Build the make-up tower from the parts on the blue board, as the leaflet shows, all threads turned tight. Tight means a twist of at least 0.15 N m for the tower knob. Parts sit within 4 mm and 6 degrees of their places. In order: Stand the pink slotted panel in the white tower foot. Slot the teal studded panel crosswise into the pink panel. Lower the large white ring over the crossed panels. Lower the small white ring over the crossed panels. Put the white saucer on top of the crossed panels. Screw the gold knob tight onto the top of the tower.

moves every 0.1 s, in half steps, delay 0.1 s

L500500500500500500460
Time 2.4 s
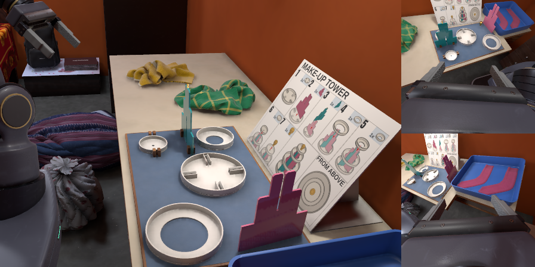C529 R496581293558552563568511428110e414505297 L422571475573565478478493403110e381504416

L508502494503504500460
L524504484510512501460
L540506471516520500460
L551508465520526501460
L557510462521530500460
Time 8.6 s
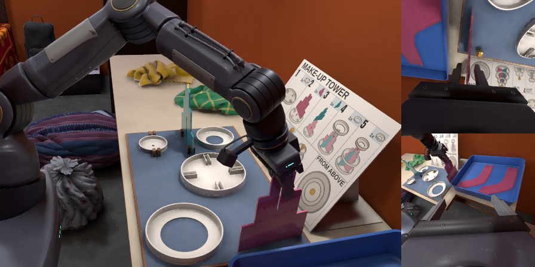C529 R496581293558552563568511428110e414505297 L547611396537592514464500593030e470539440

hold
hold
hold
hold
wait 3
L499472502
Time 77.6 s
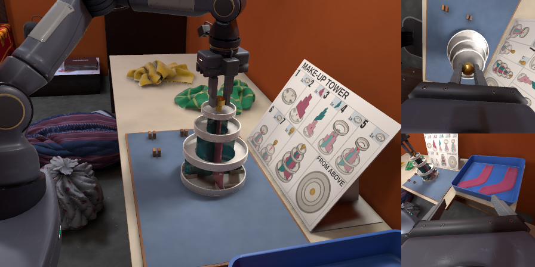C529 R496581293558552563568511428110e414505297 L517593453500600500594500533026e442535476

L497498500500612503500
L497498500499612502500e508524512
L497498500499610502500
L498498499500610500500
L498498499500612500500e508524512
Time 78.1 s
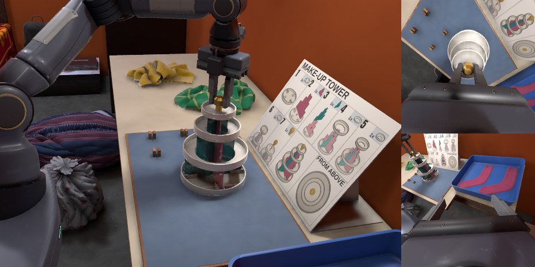C529 R496581293558552563568511428110e414505297 L517593453500600501578501437026e444541480

L497498500500602500510
L497498500499562502509
L497498500500522500500
L498500499500504500500
L498500499500494500500
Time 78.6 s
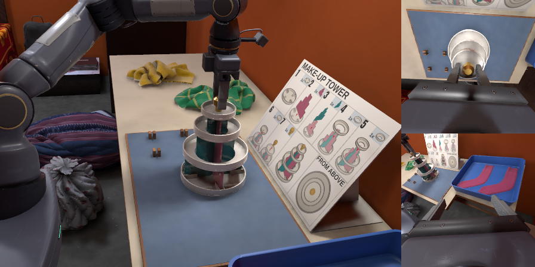C529 R496581293558552563568511428110e414505297 L517593453500600501519501402036e445545482

L498498499500454500500
L498498499501412498500e498486493
L497498500501394498500
L497498500500390500500
L499498502500390500500e495482488
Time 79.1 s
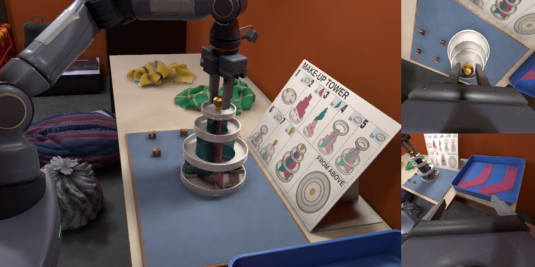C529 R496581293558552563568511428110e414504297 L517593453500600501566501425035e444542480

L499498502501388498500
L497500500501390498500
L498498499501392498500e495480488
L498498499500390497500
L498498499498390499500
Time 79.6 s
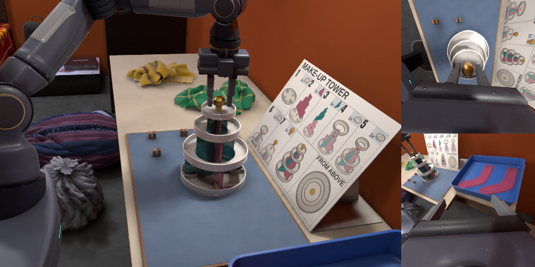C529 R496581293558552563568511428110e414505297 L517593453500600501598500518035e442536477

L497498500500390500500e498484487
L497498500500388500500
L497500500501390498500
L497498500501392498500e497486485
L498498499501390498500
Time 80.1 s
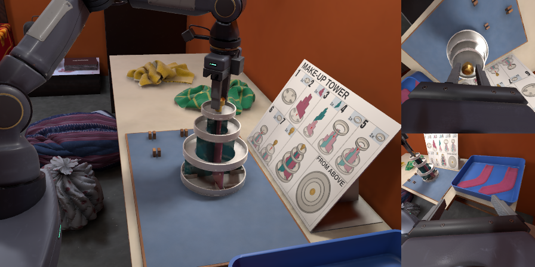C529 R496581293558552563568511428110e414504297 L517593453500600501536499593035e441531472

L500498500498390499500
L498498499498388499500
L497498500501390498500e499486486
L497498500501390498500
L497498500500392500500
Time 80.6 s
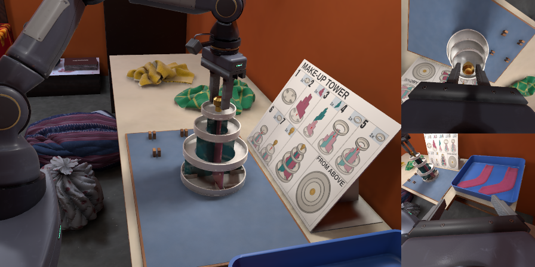C529 R496581293558552563568511428110e414505297 L517593453500600501438499578035e440527468

L497498500500388500500
L499500502501390498500e500490487
L497500500501390498500
L497498500500392497500
L498498499500392497500
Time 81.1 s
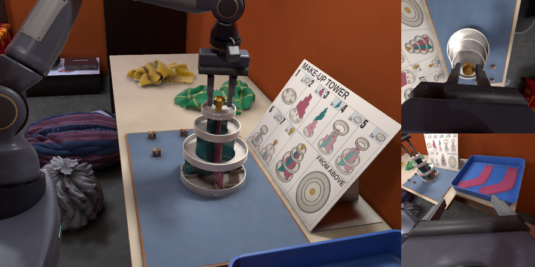C529 R496581293558552563568511428110e414504297 L517593453499600501401499487035e440523464

L498498499501392498500e502494486
L497498500500392500500
L499498502500398500500
L498498499501436498500
L497498500501476498500
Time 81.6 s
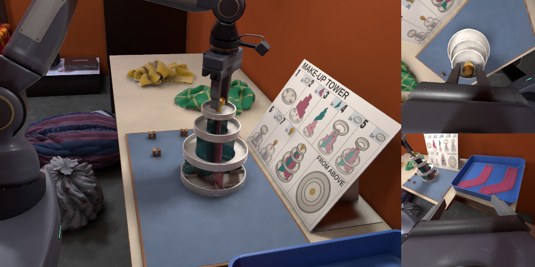C529 R496581293558552563568511428110e414505297 L517593453499600501457500410035e440521459

hold
L499500502500500500487
hold
hold
hold
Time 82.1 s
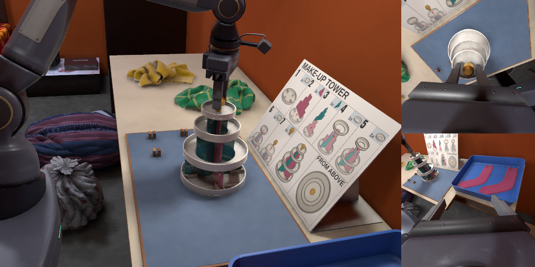C529 R496581293558552563568511428110e414505297 L517593453500600501467501405033e440520458

L497498500
hold
L497498500500500500494
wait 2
L497498500500546500500
L497498500499592502500
L497498500499608502500e502514523
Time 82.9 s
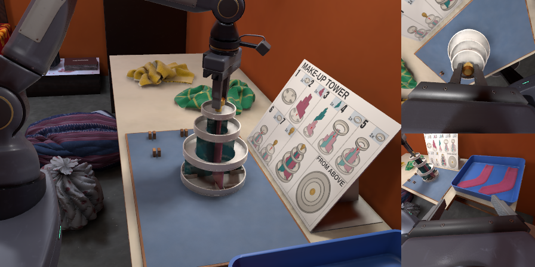C529 R496581293558552563568511428110e414505297 L517593453500600501447501415026e440520459

L499498502499612502500
L499498502499610502500
L497498500499612502500
L497500500499612502500e501514520
L497500500499612502500
